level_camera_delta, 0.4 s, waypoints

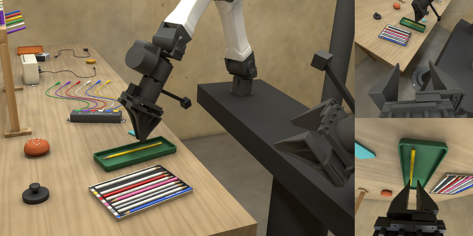R -82 443 948, -43 85 -29, 55 0 -83, 16. L 202 297 663, -56 60 57, 55 -25 80, 75. Camera 489, 1 38 92, 100 -2 0

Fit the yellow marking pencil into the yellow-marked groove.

R496506502
